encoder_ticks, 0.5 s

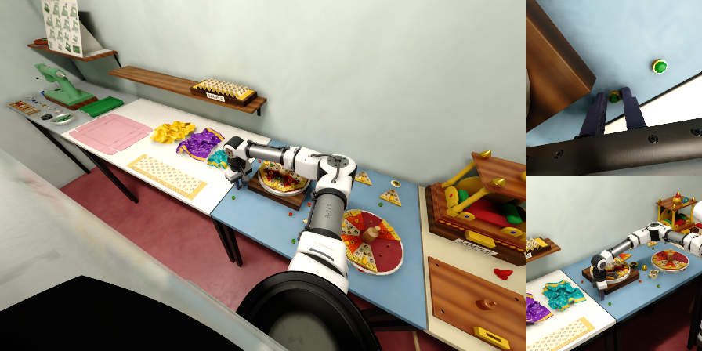R joints 3 86 -101 92 86 -79 20, 640 366 815, 0 0 -100, -93 36 0, 23. Torso joints 659. Base. Camera 240 37 1449, 59 31 -74, 47 -88 0
2086,3026,901,3091,3023,1145,2278,23,659,0,0,2048

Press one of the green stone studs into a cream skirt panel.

2088,3034,911,3096,3031,1134,2279,0,659,0,0,2048
